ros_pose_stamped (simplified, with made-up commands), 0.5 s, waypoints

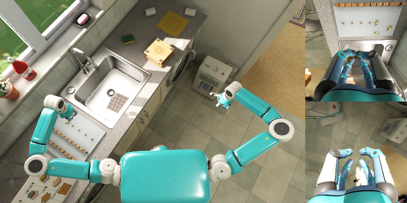R 418 -382 231, 0 0 -100, 50 -86 0, 26, tips 0 -20 123, 20 0 123, 0 20 123, -20 0 123. L 358 515 313, 2 1 -100, -16 99 1, 8, tips 0 8 122, 10 0 123, 0 -14 124, -11 0 123. Base. Camera -8 30 1438, 36 1 -93, -3 -100 -3
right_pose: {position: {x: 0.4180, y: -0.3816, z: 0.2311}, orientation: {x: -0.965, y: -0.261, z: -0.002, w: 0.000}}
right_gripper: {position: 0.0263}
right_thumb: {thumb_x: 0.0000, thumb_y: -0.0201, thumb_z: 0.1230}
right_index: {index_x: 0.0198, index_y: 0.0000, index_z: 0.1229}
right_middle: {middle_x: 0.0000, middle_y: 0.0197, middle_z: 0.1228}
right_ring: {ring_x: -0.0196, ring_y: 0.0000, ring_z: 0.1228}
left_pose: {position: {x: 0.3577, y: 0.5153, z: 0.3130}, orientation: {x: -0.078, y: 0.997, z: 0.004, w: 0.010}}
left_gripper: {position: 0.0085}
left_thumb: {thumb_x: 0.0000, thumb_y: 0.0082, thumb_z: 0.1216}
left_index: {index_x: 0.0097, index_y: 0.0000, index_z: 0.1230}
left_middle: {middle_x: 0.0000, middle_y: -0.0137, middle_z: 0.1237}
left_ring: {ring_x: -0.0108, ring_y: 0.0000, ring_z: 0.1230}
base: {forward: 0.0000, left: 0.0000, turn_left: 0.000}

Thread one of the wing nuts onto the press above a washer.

right_pose: {position: {x: 0.4176, y: -0.3815, z: 0.2309}, orientation: {x: -0.965, y: -0.262, z: -0.005, w: 0.001}}
right_gripper: {position: 0.0266}
right_thumb: {thumb_x: 0.0000, thumb_y: -0.0200, thumb_z: 0.1226}
right_index: {index_x: 0.0200, index_y: 0.0000, index_z: 0.1230}
right_middle: {middle_x: 0.0000, middle_y: 0.0200, middle_z: 0.1229}
right_ring: {ring_x: -0.0198, ring_y: 0.0000, ring_z: 0.1229}
left_pose: {position: {x: 0.3259, y: 0.4865, z: 0.3530}, orientation: {x: -0.249, y: 0.968, z: -0.003, w: 0.006}}
left_gripper: {position: 0.0000}
left_thumb: {thumb_x: 0.0000, thumb_y: -0.0028, thumb_z: 0.1146}
left_index: {index_x: -0.0133, index_y: -0.0020, index_z: 0.1080}
left_middle: {middle_x: 0.0000, middle_y: 0.0119, middle_z: 0.1079}
left_ring: {ring_x: 0.0122, ring_y: -0.0020, ring_z: 0.1080}
base: {forward: 0.0001, left: 0.0000, turn_left: -0.001}
